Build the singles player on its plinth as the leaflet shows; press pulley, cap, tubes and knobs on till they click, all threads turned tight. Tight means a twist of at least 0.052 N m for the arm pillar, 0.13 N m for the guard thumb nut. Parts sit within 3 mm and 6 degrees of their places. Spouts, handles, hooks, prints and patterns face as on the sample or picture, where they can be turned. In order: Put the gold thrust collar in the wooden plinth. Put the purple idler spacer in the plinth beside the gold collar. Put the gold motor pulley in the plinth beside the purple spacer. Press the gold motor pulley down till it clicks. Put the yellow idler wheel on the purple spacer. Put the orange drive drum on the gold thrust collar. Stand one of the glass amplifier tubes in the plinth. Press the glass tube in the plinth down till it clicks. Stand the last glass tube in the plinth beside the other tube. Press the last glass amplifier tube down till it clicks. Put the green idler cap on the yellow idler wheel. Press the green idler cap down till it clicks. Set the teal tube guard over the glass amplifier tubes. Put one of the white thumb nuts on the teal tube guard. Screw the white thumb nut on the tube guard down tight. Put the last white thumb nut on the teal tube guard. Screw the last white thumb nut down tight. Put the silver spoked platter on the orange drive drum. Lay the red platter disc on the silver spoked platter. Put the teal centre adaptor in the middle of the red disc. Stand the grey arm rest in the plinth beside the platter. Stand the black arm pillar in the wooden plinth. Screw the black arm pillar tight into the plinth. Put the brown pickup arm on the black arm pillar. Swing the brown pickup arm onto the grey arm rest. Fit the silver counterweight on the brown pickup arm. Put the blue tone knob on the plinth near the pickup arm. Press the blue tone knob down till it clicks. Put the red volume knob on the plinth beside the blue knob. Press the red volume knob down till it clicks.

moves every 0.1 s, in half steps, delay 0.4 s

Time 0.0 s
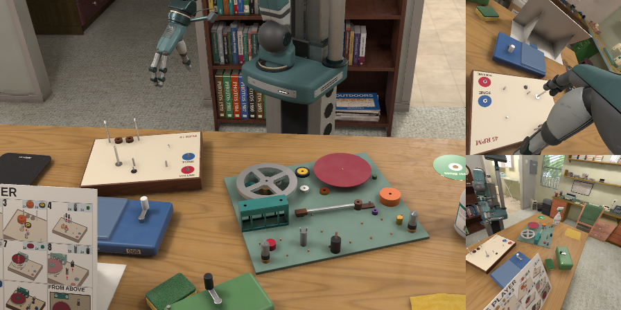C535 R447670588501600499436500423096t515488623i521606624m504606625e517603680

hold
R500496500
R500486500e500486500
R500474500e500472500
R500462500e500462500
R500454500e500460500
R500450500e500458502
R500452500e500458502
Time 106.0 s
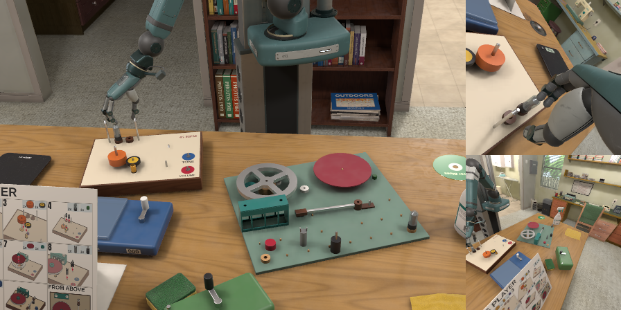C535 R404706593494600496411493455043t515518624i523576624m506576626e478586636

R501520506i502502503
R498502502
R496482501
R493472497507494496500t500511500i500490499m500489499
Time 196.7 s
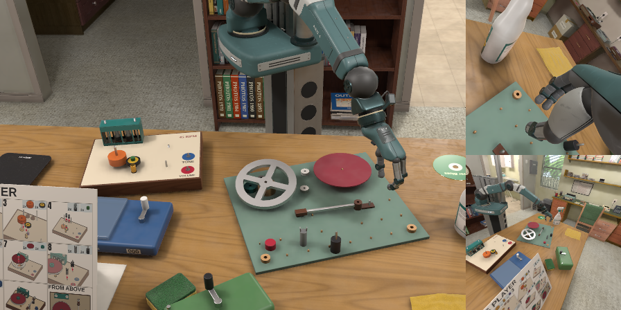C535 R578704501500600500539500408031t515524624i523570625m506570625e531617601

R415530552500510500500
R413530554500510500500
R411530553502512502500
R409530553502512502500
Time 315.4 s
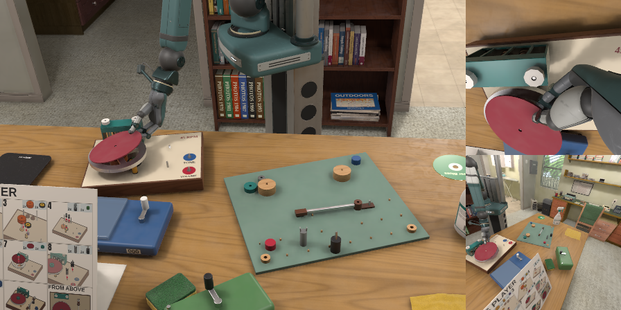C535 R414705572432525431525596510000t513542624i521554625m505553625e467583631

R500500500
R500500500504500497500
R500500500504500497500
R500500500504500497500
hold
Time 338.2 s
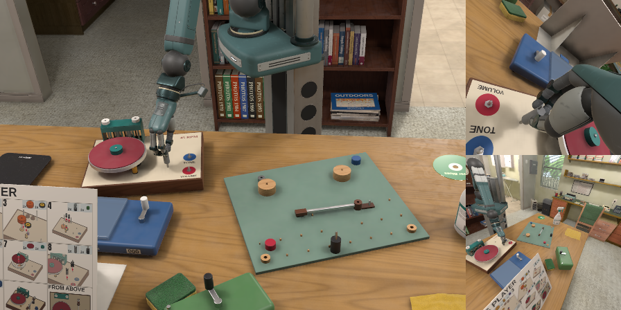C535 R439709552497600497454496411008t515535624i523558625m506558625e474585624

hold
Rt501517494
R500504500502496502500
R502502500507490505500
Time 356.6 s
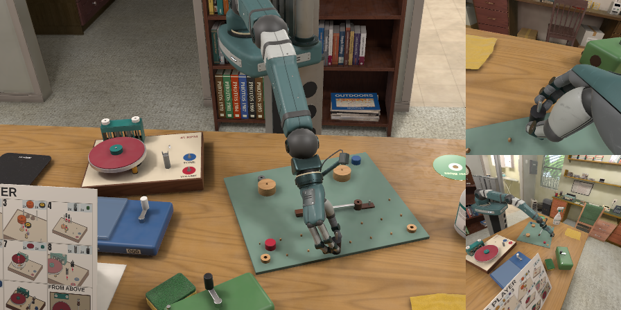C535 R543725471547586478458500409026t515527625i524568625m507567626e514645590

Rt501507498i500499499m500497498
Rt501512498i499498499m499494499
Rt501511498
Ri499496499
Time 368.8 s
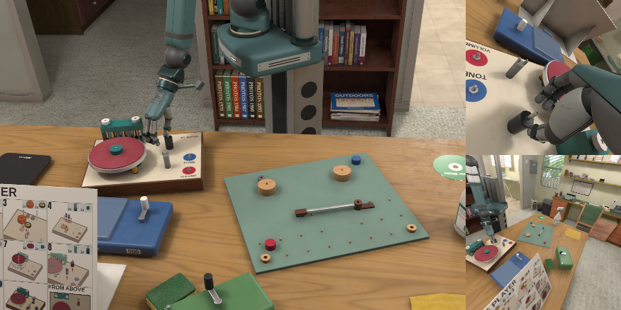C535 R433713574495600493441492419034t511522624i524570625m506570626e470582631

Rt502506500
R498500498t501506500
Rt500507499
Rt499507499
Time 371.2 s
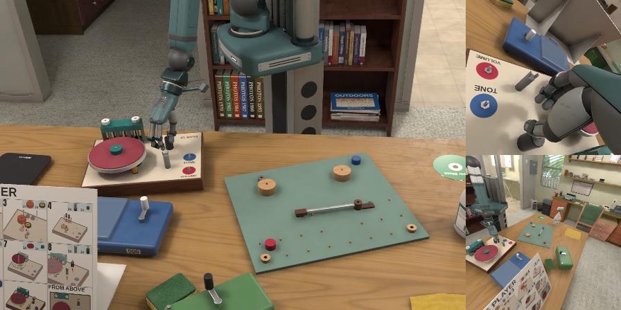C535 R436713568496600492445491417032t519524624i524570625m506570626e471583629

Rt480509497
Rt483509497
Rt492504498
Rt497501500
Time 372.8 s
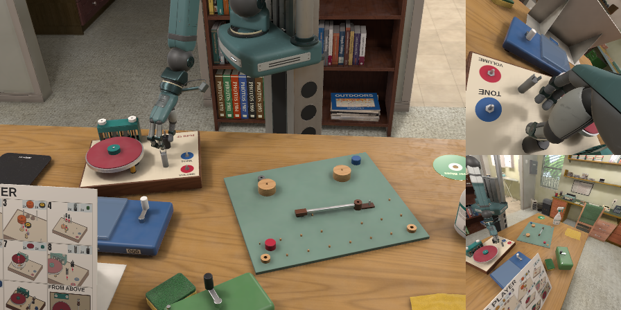C535 R437713569496600493445492417032t514523624i524570625m506570626e471582629

R489500516500504500500
hold
hold
hold
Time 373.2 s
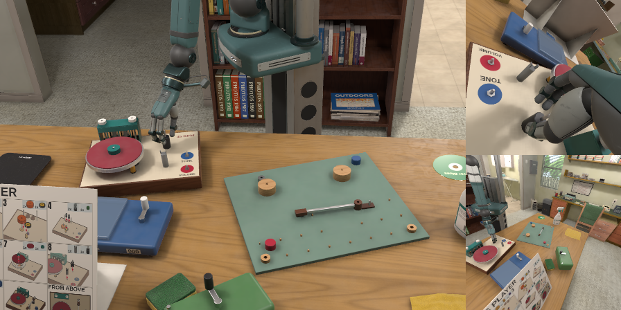C535 R436713576495600493442491419032t515523624i524570625m506570626e471581631

hold
R500504498506496499500t500502500i500498500m500498500
R500510498514490499500t501507499i499497500m500496499
R502510498517482505500t500502500i500498500m500498500
R502508498516474511500t501508498i499496499m500496498
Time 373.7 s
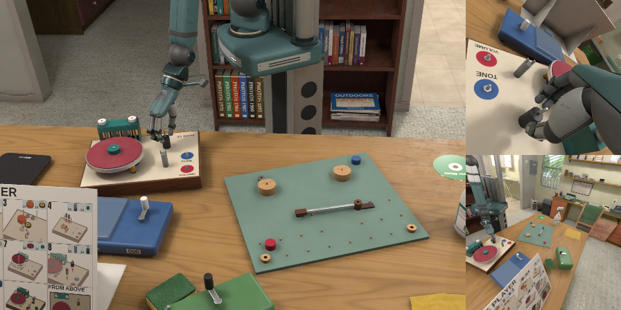C535 R435713577495600493442491419032t515523624i524570625m506570626e470581632

R504506499513472514500t500498500i501500500m500501500
R504502497509474516500i500501500
R504500497507478513500t499496501
R502500500504484509500
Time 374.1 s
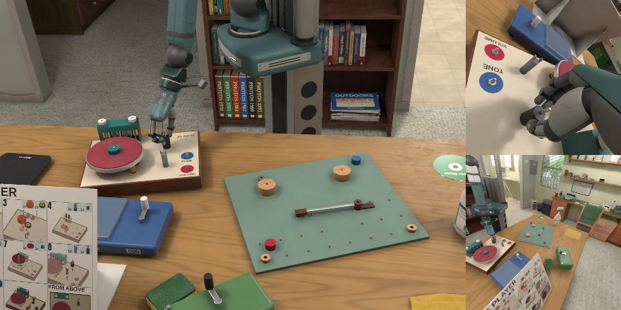C535 R435714577493600502450498413025t515527624i524568625m506567625e470581631

R500500502501492506500t500499500
hold
R500500500
Rt500505500i500496500m500495500
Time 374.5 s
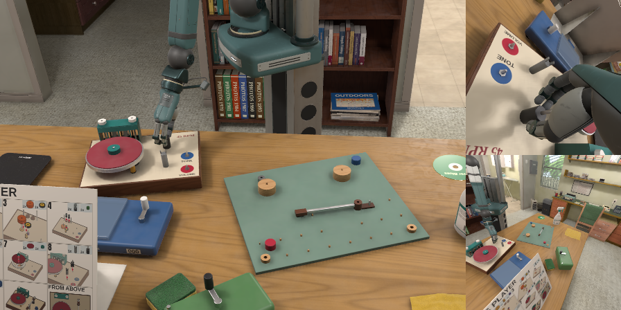C535 R435715577480598507467500405028t515525624i524568625m506568625e471582630

Rt500504500
Rt500504500i500496500
Rt500499500i500496500m500495500
Ri500496500
Ri500496500m500495500
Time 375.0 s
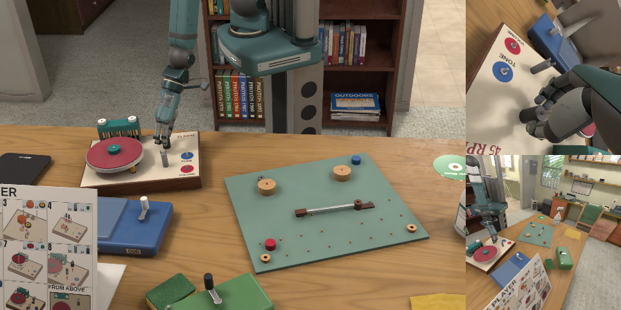C535 R435715577479598506468500405027t515526624i524568625m506567625e471582630

Rt500506499i500499499m500498499
Rt501516496i499495498m500494497
Rt502525492i498490496m499490494
Rt502524491i498489496m499489494
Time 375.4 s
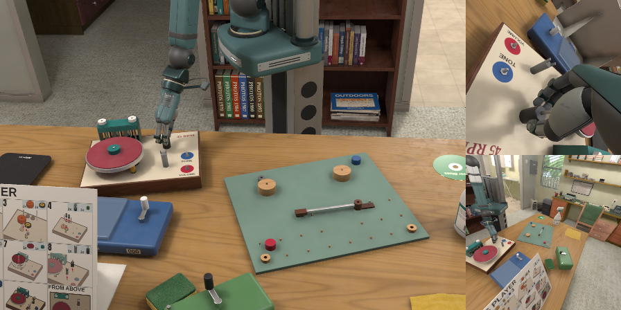C535 R435715577479598506468500405020t515527624i524562625m506561626e471582630

Rt502524492i498488496m499488495
Rm500488495
Ri498488496
R500500500
hold
R500500500499506494500
R498500500496514491500
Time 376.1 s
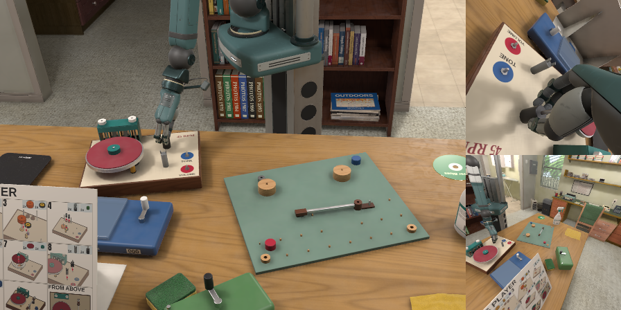C535 R435715577480598506468500405016t515530624i524562625m506560625e471582630

R498500500495518487500
R498500500493522487500
R496500503493522485500
R496500503493524485500t506524491
R496500503491524486500
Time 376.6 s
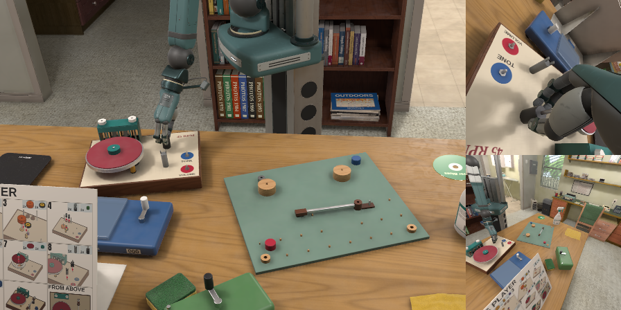C535 R435715577483598506464500407016t514530624i523561625m506560625e471582631

R496500503491524487500
R496500503491522487500
R496500503489524488500t510524491
R497500505489524488500
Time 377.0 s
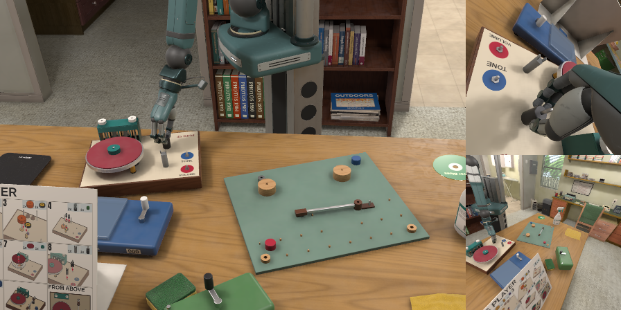C535 R435715577495600503449500414015t512530624i524560625m506561625e470582631

R497500505489524488500
R497500505489524488500t513524491m499486494
R495500505487524488500
R497500505490520490500
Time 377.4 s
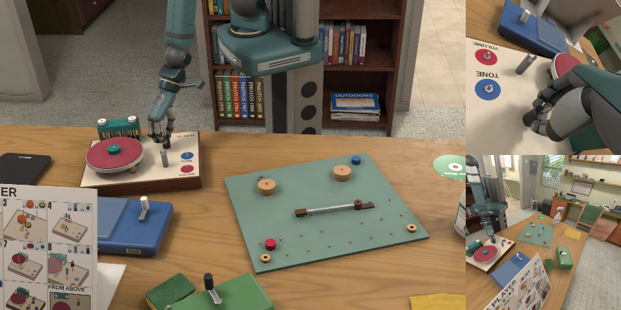C535 R435715577505600495433499425015t509531623i524560625m507561625e469582631

R497500505493514493500t515524492
R496500503495508497500
R498500502t517524491
hold
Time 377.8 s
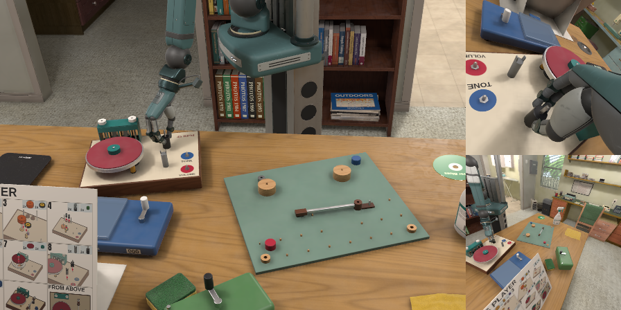C535 R435715577511598486423500436015t508531623i524560625m507562625e469582632

R498500502500502498500t518524491m498485493
hold
Rt514519494i498492497m499488495
Rt505506499i499497499m500496499
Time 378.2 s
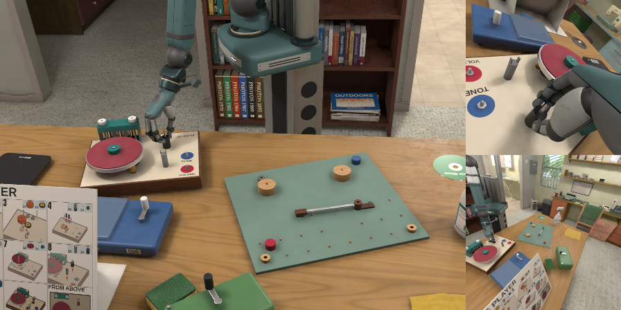C535 R435715577513598482420500441014t508532623i524560625m507562625e468582632

Rt500499500i500501500m501501500
Rt500497500i500503500m501503500
Rt501495500i500505500m501505500
Rt504494501i500506500m500506500
R500500500t506496501i499506500m499504500
Ri500503500m499501500
Rt504500500
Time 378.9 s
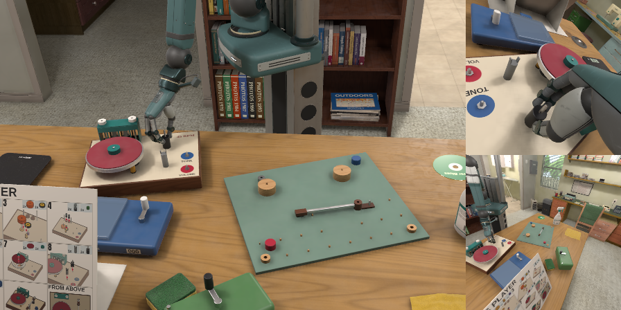C535 R435715577513598482419500441018t507530623i524562625m507564625e468582632

R500500500503494504500t502501500
R500500498507488507500
R500498498510480510500
R502498498513476512500
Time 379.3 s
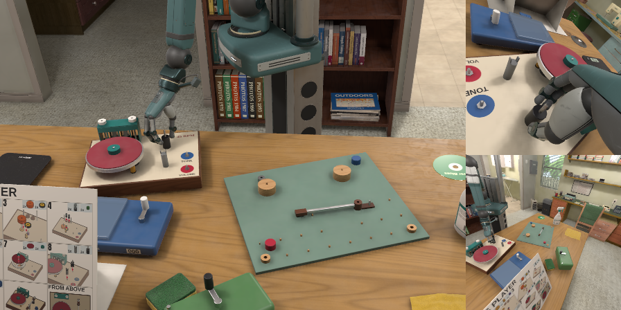C535 R435715577513597482419500441029t513525624i524569625m507569625e468582632

R502500498515472513500
R504500497515472513500
R504500497513472516500
R504500497511472516500
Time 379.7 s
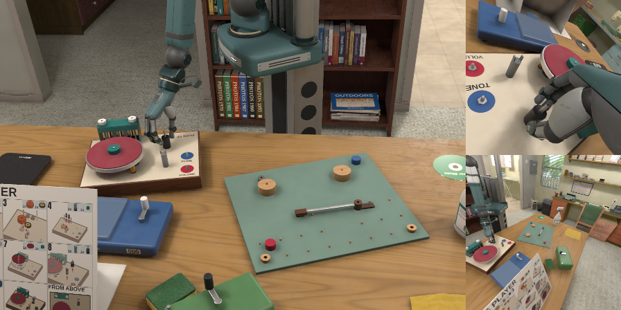C535 R435715577510599488424500434028t515526624i524569625m507568625e469582632

R504500497509472516500
R504500497509472516500
R504500499509472516500
R504500499507474517500
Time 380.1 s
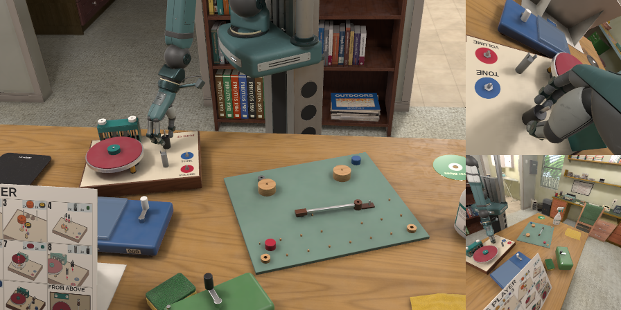C535 R435715577501600499440500420028t515526624i524569625m507568625e470582631

R504500499505480513500
R502500500504486509500
hold
hold
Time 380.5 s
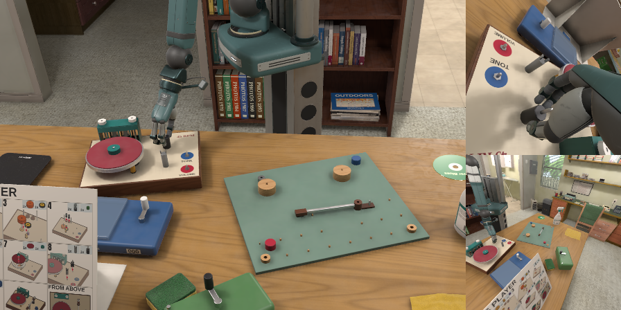C535 R435715577486599506460500408028t515526624i524569625m507568625e471582631

hold
Rt500504500i500496500m500495500
hold
Rm500495500
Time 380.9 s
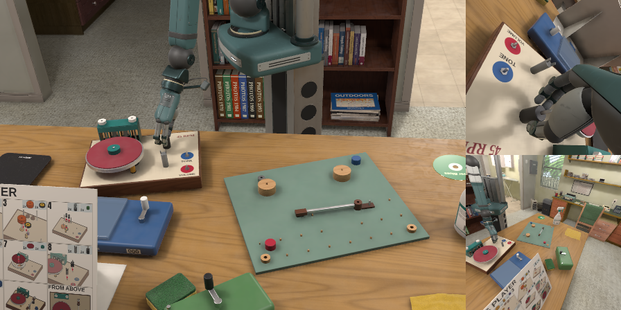C535 R435715577480598507468500405028t515526624i524569625m507568625e471582630

Rt500498500i499496500m500495500
Rm500495500
Ri500496500m499500500
Rt501503500i500499500m500498499
Rt501510498i499497499m500495498
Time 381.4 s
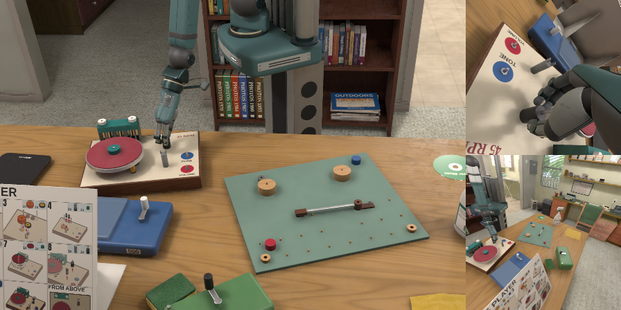C535 R435715577480598507468500405021t515528624i524565625m507564625e471582630

Rt502515496i499494498m500492497
Rt502517495i499492497m499491496
hold
Rt502518495i498491497m499490496
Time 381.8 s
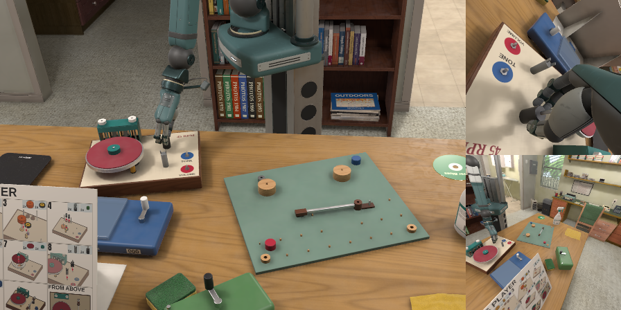C535 R435715577480598507468500405020t515527624i524563625m506562625e471582630

Rm500490496
Rt502519494
R500500500500504498500i499490497
R498500500496510493500
R498498500496516489500t502520493m499489495
R498498500493520487500t503521493i498490497
R496500501493522487500t503522493m499488495
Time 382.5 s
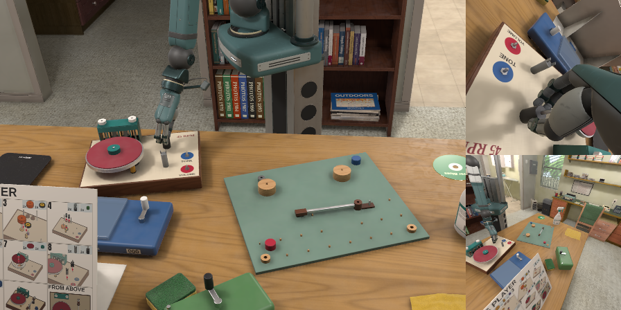C535 R435715577481598507467500405016t515530624i523562625m506560625e471582630

R496500503493522485500t505524491i498489496m500487494
R496500503493524485500i498490496
R496500503491524486500
R496500503491524487500
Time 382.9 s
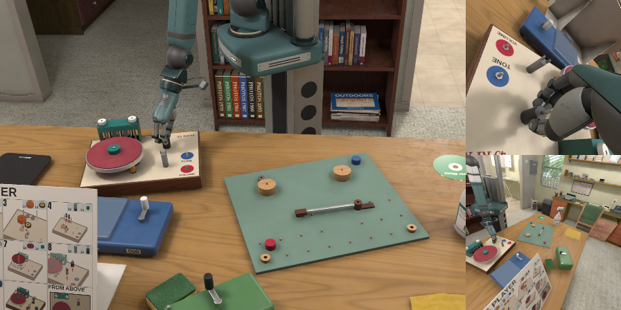C535 R435715577489599505456500410016t513530624i524561625m506560625e471582631

R496500503489524488500
R497500505489524488500t510524492m498486494
R497500505489524488500
R497500505489524488500
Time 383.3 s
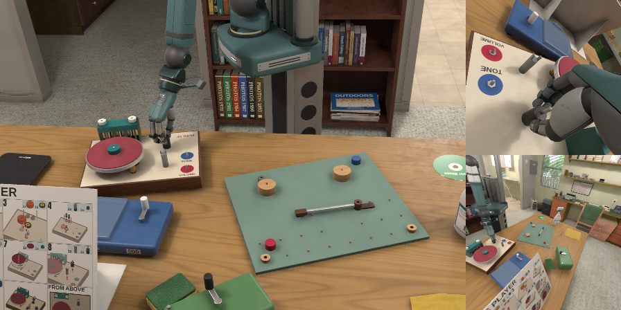C535 R435715577500600500442500419015t511530623i524560625m507561625e470582631

R497500505487524488500t513524492
R497500505488522490500
R497500505490516492500
R498500502495512495500t515523492
